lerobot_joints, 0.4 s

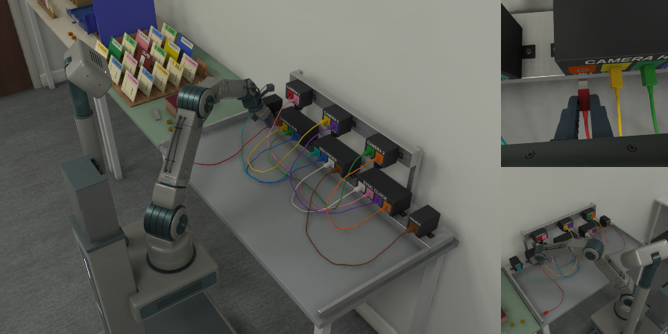R joints -34 35 -3 83 -23 39 45, 658 304 69, 50 -1 -87, 2 -100 2, 13. Torso joints 330. Base. Camera -368 -1210 1279, 41 67 -62, 84 -54 -2
{"j1.pos": -33.9, "j2.pos": 34.6, "j3.pos": -2.8, "j4.pos": 83.1, "j5.pos": -22.7, "j6.pos": 38.9, "j7.pos": 45.4, "grip.pos": 11, "t1.pos": 330.1, "forward.pos": 0.0, "left.pos": 0.0, "turn_left.pos": 0.0}

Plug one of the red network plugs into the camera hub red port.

{"j1.pos": -32.4, "j2.pos": 36.2, "j3.pos": -2.0, "j4.pos": 80.2, "j5.pos": -21.6, "j6.pos": 39.3, "j7.pos": 43.9, "grip.pos": 0, "t1.pos": 330.1, "forward.pos": 0.0, "left.pos": 0.0, "turn_left.pos": 0.0}
